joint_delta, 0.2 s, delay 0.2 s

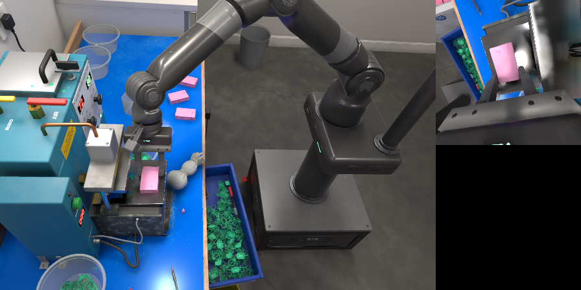R joints -1 49 37 73 -13 57 -57, 692 331 159, 0 31 -95, 100 -1 0, 44. Camera 591 801 856, -9 -62 -78, -100 4 8

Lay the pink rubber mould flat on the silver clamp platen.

R511456511537514504510494
